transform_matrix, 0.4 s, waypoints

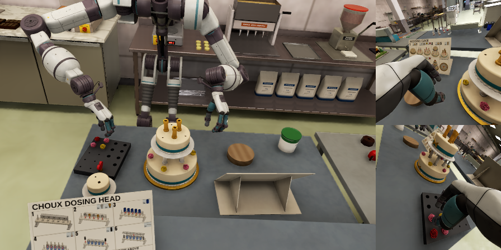R 598 -200 106, 0 0 -100, 61 79 0, 30, tips 21 33 153, 30 83 154, 6 83 154. L 593 329 192, 24 -26 -94, -76 -65 -1, 37, tips 22 -29 154, 30 -87 155, 6 -87 154. Base. Camera 1684 205 1021, -79 1 -61, -5 100 8
right matrix: -0.790 0.613 -0.003 0.598 0.612 0.790 0.004 -0.200 0.004 0.001 -1.000 0.106; gripper: 0.030; thumb: 0.021 0.033 0.153; index: 0.030 0.083 0.154; middle: 0.006 0.083 0.154
left matrix: 0.604 -0.761 0.236 0.593 -0.717 -0.649 -0.256 0.329 0.348 -0.014 -0.937 0.192; gripper: 0.037; thumb: 0.022 -0.029 0.154; index: 0.030 -0.087 0.155; middle: 0.006 -0.087 0.154
base: 0.000 0.000 0.000

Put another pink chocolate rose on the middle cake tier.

right matrix: -0.794 0.609 -0.003 0.598 0.609 0.794 0.003 -0.202 0.004 0.001 -1.000 0.049; thumb: 0.021 0.033 0.154; index: 0.030 0.083 0.155
left matrix: 0.605 -0.761 0.236 0.593 -0.717 -0.649 -0.256 0.329 0.348 -0.014 -0.937 0.191; middle: 0.006 -0.086 0.154
